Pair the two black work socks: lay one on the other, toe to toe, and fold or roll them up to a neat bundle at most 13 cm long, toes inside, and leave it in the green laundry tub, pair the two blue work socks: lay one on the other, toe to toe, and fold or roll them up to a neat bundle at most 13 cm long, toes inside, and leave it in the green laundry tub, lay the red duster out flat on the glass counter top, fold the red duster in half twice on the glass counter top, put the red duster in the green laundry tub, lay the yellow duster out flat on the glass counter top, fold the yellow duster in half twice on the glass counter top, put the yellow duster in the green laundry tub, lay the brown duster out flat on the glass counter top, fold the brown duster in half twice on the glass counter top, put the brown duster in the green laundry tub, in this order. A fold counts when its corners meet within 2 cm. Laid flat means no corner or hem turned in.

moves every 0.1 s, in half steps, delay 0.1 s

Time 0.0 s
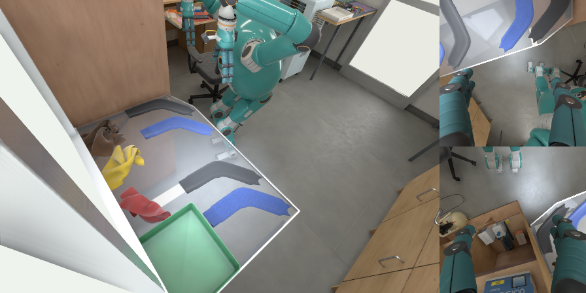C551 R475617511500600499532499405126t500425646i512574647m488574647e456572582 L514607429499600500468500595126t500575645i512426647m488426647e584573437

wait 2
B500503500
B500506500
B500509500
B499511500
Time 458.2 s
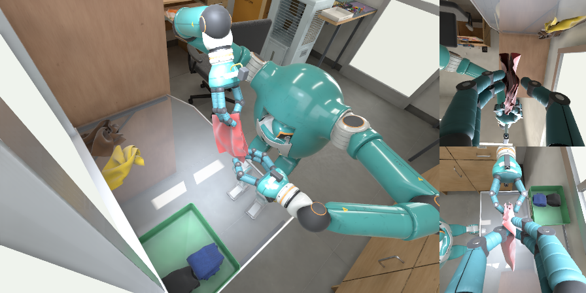C551 R519597353528582450422490439000t500492646i512505647m488504648e480581445 L531622337437517576423500436024t500521646i512480647m488480647e643608296

Lt500495500i500506500m500506500
Lt500495500i500506500m500506500
Lt500495500i500506500m500506500
Lt500495500i500506500m500506500
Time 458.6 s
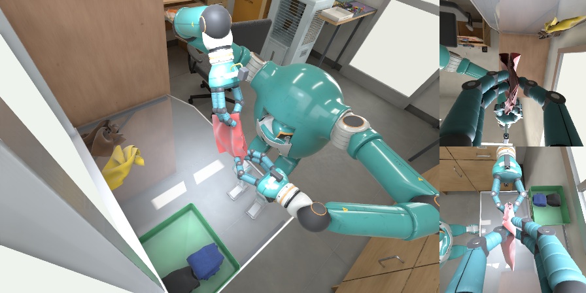C551 R519597353528582450422490439000t500492646i512505647m488504648e480581445 L531622337437517576423500436011t500515646i512487647m488487647e643608296

Lt500495500i500506500m500507500
Lt500495500i500506500m500507500
Lt500495500i500506499m500507499
Lt500494500i500507500m500506499
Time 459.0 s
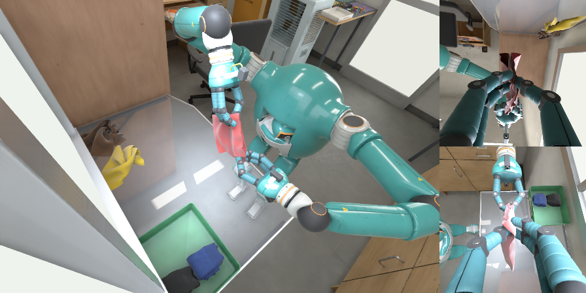C551 R519597353528582450422490439000t500492646i512505647m488504648e480581445 L531622337437517576423500436000t500510646i512493647m488494648e643608296

Lt500497499i500502499m500504498
Lt500488494i500510495m500512494
Lt500479489i500517492m500519491
Lt500473485i500521489m500524488
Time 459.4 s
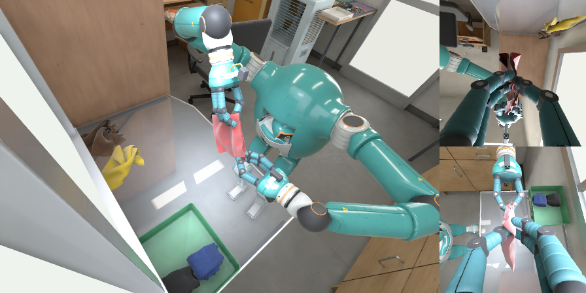C551 R519597353528582450422490439000t500492646i512505647m488504648e480581445 L531622337437517576423500436000t500509647i512495648m488495648e643608296

hold
hold
R500498500
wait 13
Rt500521488i500485492m500483491
Rt500505495i500499497m500499496
Rt500489499i500513499m500514499
Rt500484500i500517500m500517500
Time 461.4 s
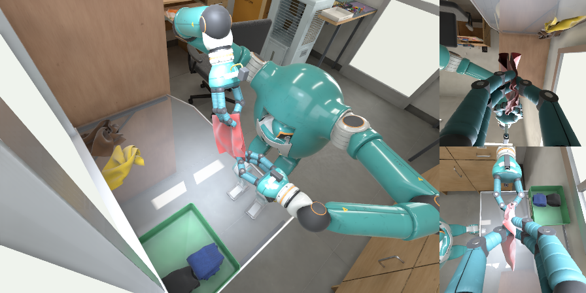C551 R520597352528582450422490439000t500492646i512506647m488504647e480581445 L531622337437517576423500436000t500508646i512496647m488497648e643608296

Rt500483501i500517501m500518501
Rt500492500i500509500m500510500
Rt500498500i500503500m500504500
hold
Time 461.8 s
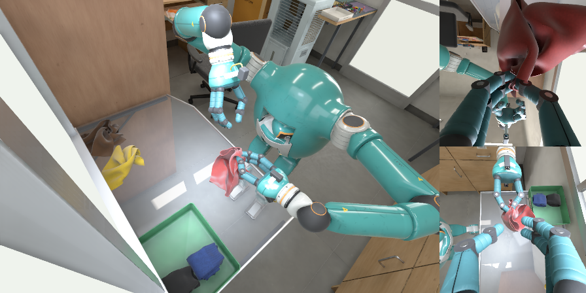C551 R519597352528582450421490439030t500475645i512523647m488522647e480581445 L531622337437517576423500436000t500508646i512496647m488497648e643608296

hold
hold
R499496504
R494486511499500499500
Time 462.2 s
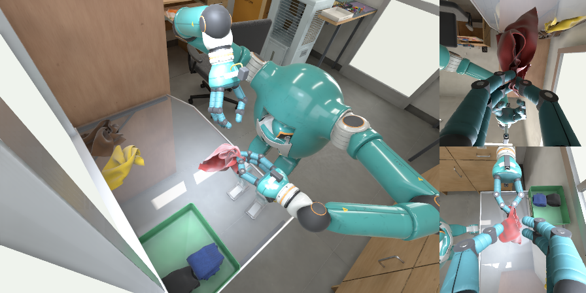C551 R519597352528582450421490439031t500476646i512523647m488523647e480581445 L531622337437517576423500436000t500508646i512496647m488497648e643608296

R492478517496500499500 L506492494497500497500
R490478518494500497500 L513484484493500493500
R490482518 L520478477491500492500
R489490520497500497500 L521476476490500493500
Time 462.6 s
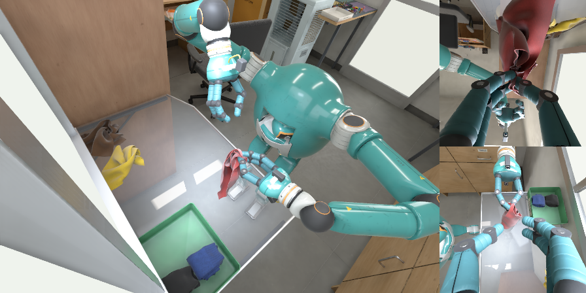C551 R518593356529580448421489439031t500476646i512523647m488523647e479581449 L533620335437521575423500436000t500508646i512496647m488497648e645605297

R487500521496500496500 L520474477490500493500
R486514523494502494500 L515472482490500493500m500521488
R483526526493502493500 L511468486489500492500
R482532527493502493500 L507464490487500490500
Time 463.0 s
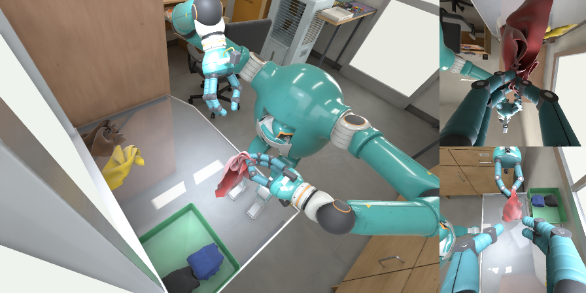C551 R515593360531578445421490440031t500476646i512523647m488523647e478583454 L537615331438529573424500436000t500508646i512496647m488497648e647602298

R483536526493502493500 L504460496486500492500
R487538521493502493500 L503458500486498492500
R490542518494502494500 L501456501486498492500
R493546513496502496500 L500456503486498492500
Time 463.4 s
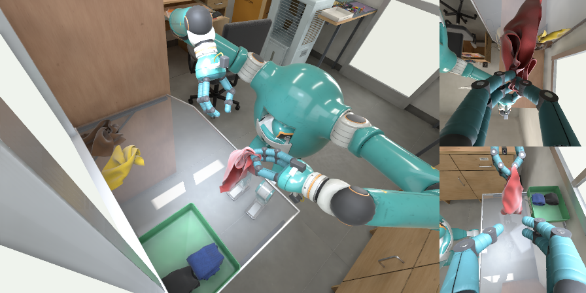C551 R512601365534573440419490442031t500476646i512523647m488523647e475590465 L538607329440540569424499435000t500508646i512496647m488497648e646597300

R496548507496502496500 L499456501486500492500e484468510
R499548501499502496500e497516523 L500456500486500492500
R499548501499502496500e500510520 L501456501486498492500
R500548500497502494500 L500456503487498493500
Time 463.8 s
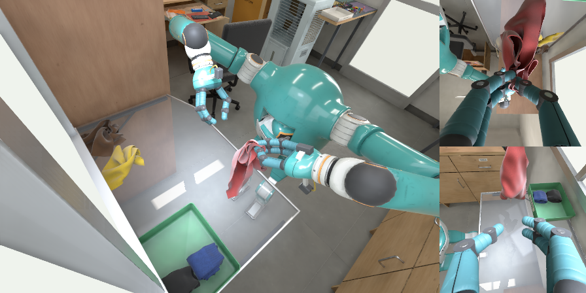C551 R511611367535570438418491444031t500476646i512523647m488523647e474594471 L538598330443551564424497435000t500508646i512496647m488497648e643591301

R500552500497502494500 L500458503487498493500
R500548500497502497500 L500456503486498492500
R500536503497502497500 L500456500486498492500
R500516503 L499456501486498492500
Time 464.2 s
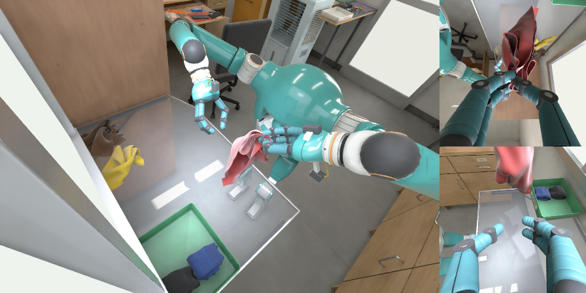C551 R511621367537568436417493445031t500476646i512523647m488523647e473598475 L538588330445560557425495434000t500508646i512496647m488497648e638585304

L500468503490500493500
L501486501
hold
hold
